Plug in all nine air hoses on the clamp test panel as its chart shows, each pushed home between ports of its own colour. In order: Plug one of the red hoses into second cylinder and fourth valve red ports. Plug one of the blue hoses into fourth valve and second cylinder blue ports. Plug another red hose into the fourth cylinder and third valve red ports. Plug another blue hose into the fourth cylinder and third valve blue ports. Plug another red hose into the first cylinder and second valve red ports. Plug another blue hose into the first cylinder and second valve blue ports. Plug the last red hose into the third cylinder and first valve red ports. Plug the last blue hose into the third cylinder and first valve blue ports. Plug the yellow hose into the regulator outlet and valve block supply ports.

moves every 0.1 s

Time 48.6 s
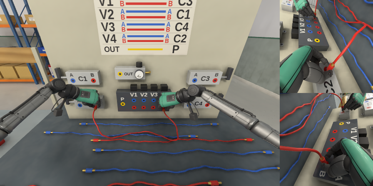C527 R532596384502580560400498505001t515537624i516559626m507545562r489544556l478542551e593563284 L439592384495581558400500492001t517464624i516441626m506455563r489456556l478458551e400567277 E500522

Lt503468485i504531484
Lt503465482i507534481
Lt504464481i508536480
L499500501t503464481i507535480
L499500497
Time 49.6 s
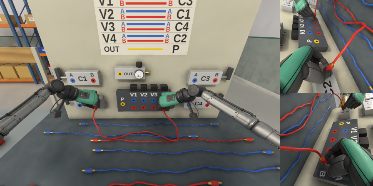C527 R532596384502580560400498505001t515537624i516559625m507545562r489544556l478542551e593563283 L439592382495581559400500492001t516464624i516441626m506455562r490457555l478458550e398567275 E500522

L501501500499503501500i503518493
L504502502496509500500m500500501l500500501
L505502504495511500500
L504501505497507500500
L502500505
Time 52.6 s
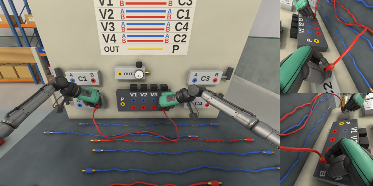C527 R532596384502580560400498505000t515537624i516559626m507545562r489544556l478542551e593563284 L440592384496585552400499493001t514464624i517441626m506455562r490456555l477458551e403565280 E500522

Lt504478491i503522491m500500501
Lt505475489i504525489
R501500501500499500500 L500500502t505473488i504528487
R502501502502497499500 L500500503498499500500t504481493i502520492l501500500
R503502503503496499500 L499500505t504479492i504522491
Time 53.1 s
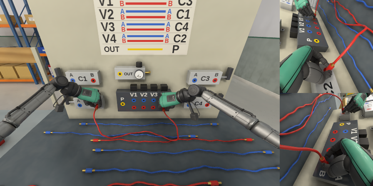C527 R532596385500579561400499502000t515537624i516559626m507545562r489544556l478542551e593563284 L440592385496586551400499492001t515464624i516441626m506455563r490456555l478458551e404565281 E500522

R503501505 L499500506498499500500t504475489i505526488
R502501506501500500500 L499501507t504471487i505530486
R501501506 Lt504468484i506533483
Lt505465482i508535481
Lt505465481i508536480
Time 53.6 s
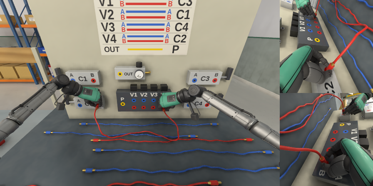C527 R532596386499578562400499500000t515537623i516559626m507545562r489544556l478542551e592564284 L440592386496587550400499492000t516463624i516441626m506455563r490456555l478458551e406564283 E500522

Li507536480
hold
hold
L498503504502502500500
L498504505504504500500
L498503506503504500500
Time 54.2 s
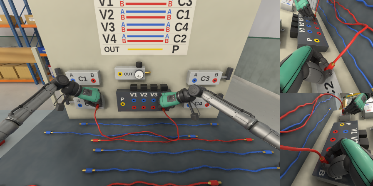C527 R532596386499578562400499500000t515537623i516559626m507545562r489544556l478542551e592564284 L440592386497585552400500495000t517463624i516441626m506455563r490456555l478458551e405564283 E500522

L500501506
L500500506t503466482
L498499505
L497500505
L496501505
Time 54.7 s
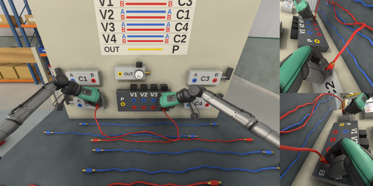C527 R532596386499578562400499500000t515537623i516559626m507545562r489544556l478542551e592564284 L440592386498585553400500498000t517462624i516441626m506455563r490456555l478458551e406564283 E500522

L497502505
L498502506
hold
hold
L498503507502502500500t501466482i507537479
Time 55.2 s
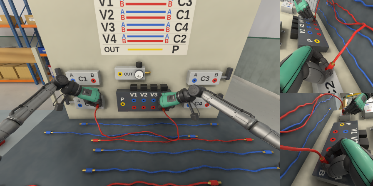C527 R532596386499578562400499500000t515537623i516559626m507545562r489544556l478542551e592564285 L440592387499585553400500498000t517462624i516441626m506455563r490456555l478458551e406564284 E500522

L498504507503504500500
L499503507502503501500
L500501507
L500500507
L498499506
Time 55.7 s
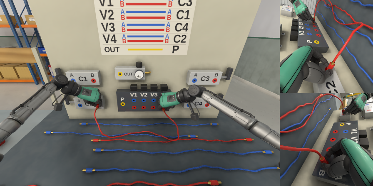C527 R532596386500578562400499500000t515537623i516559626m507545562r489544556l478542551e592564285 L440592387500584554400499502000t518462624i516441626m506455563r490456555l478458551e407564284 E500522

L497501506
L497502506
L498502507
L499502507
L499502507t500466482
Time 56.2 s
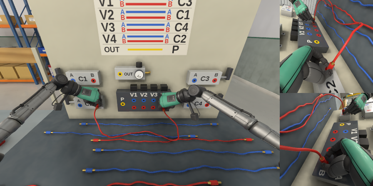C527 R532596386499578562400499500000t515537623i516559626m507545562r489544556l478542551e592564285 L440592387501584554400499502000t518462624i517441626m506455563r490456555l478458551e407564285 E500522

hold
hold
R500502502
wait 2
R500501503
R500501502 Lt499466482
hold
Lt503466482
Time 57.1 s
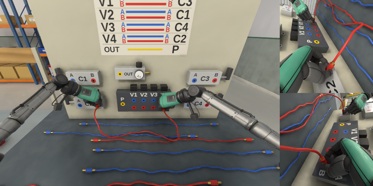C527 R532596386500578562400499501000t515537623i516559626m507545562r489544556l478542551e592564284 L440592387501584554400499502000t517462624i517441626m506455563r490456555l478458551e407564285 E500522

hold
Rt504525489i504474488 Lt501475489i504528487
R501501503t501507498i501492498 L499502505t499492498i501509498
Rt500499500i500501500 L499502503t499500500i500499500
R501500503t500499500i499501500 Lt498501500i499499500
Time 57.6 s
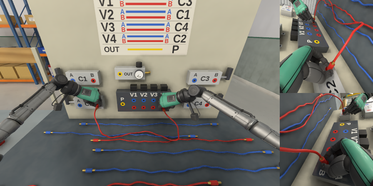C527 R532596386500578562400499501003t515535624i517562626m507545562r489544556l478542551e592564284 L440592387500584555400499502002t519464624i517439626m506455563r490456555l478458551e407564284 E500522

R501501502t500498500i499501500 L499503502t499502499i500499499
R500501497499499500500t500498500i499501500 L500503497t499502499i499498499
R500502492497499500500t500494500i499503499m500500502r500499502l500499501 L500504492501499500500t499506500i499495500m500500502r500501502l500501501
R499501489496499500500i499503499m500499505r500499504l500498504 L501504487t498506501i498496500m500502504r500501504l500501502
R499500488496499500500m500497506r500499505l501497504 L501503485501499500500i499498500m500501508r500502507l501502505
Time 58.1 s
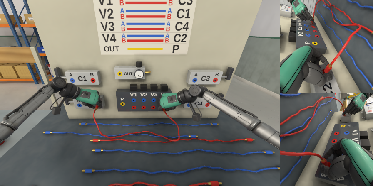C527 R532597382499580559400499500009t515531624i515565625m507545564r490543558l478541552e594564282 L440593383500583556400499501010t517470624i516434626m507455565r490457557l478458552e403566279 E500522

R499500488497499500500i499500500m500499504r501497504l501499505 L501502485t498502500i499501499m500501504r500501504l501501503
R499501489497500500500t500499501i500499500m500500502r500498504 L501502487501499500500t499500500m500500502l501502505
Rm500500502r500500503l500500502 Li500501500m500500502r500500502
Rr500501503l500500502 L501501498m500499503l501501504
R500500500m500500502r500500502 L501500500499500499500m500499503r500500502
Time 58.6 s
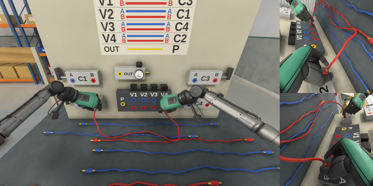C527 R532597379499583556400499499011t514529625i515565626m507543570r490541564l478539558e595564281 L440594379499582557400499500011t515471624i515435626m507456571r490459563l479461558e399569275 E500522

Rm500500502r500500502l500500502 Lm500500502r500500502
Rr500499501 L500499500500500500500m500500502l500500501
Rt500504500i500496500m499501504r500499501l501500501 Lt499497500i500504500m500501502r500501502
R501498500t501506500i501495500 L500498500t499496500i500506500
R502497501t501506500i501494500 L501496500t500496500
Rt500506500i500494500m500500501 Lt500496500i501506500
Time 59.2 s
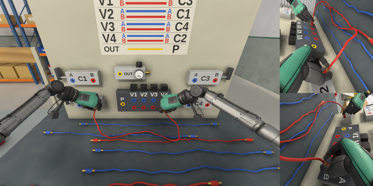C527 R532597379499583556400499499004t515534625i516561626m506544574r490540566l479539559e595564282 L441593379499583556400499500004t515468624i515440626m507457574r490460566l478461560e399569275 E500522

Rt500505500i500495500 Lt500496500i501506500
Rt500505500i501494500 Lt500496500i501506500
Rt500500499i501494500 Lt500498500i501506500
R498499500t501511496i502489496m500500499 Lt501492497i502509496l500500499
R497499502t502527489i504474488m500500497r500500498l500500498 L500500502t502476491i504525489m500500497r500500497l501500498
